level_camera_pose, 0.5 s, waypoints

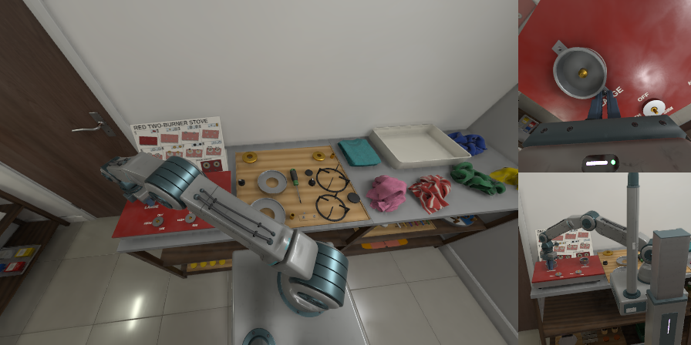R -475 667 372, -1 100 -1, 85 0 -52, 8. Base. Camera 758, 0 78 63, 100 0 0
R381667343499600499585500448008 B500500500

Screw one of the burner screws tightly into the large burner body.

R381667343499600499589500454018
